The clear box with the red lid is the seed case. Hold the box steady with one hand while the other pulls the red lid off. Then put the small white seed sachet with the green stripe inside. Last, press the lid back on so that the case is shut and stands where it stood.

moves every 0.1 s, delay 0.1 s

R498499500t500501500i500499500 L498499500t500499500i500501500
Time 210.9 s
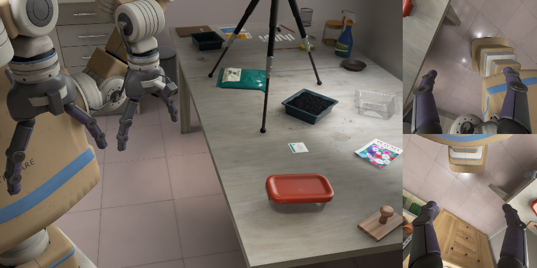C534 R449585360500600500568500573126t500426646i500574647e392536341 L476604413500600500432500427126t500575646i500426647e481537470

R498499500500507500500t500503501i500495502 L501500501500499500500t500497501i500505502
R498499500500518500500t500515504i500478505e502502499 L507502501500498500500t500490503i500516504
R498499500500531500500t500504501i500493502e504503498 L516507503500496500500t500496501i500506502e504503501
R499499499500543499500t500515503i500477504 L526512505500493500500t500490503i500515504e504504503
R499499500500550500500t500495498i500509497 L535516507500490499500t500500499i500499499e507505502
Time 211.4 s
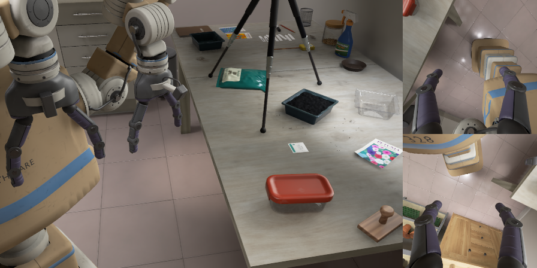C534 R449585361500600500589500546109t500435649i500561650e393537341 L482607414499600500436499424115t500568648i500436649e482538471

R498498500500553500500t500505501i500492501 L540518508500489499500t500504498i500493497e507505500
R498498500500552499500t500493497i500512496 L542519508500489499500t500507497i500489496
R498499500500551499500t500495497i500509496 L543519507500489498500e510506496
R498499500500551500500t500494497i500511496 L543519507500488498500e510505494
R498499500500551500500t500497499 L543518508500488499500e513507493
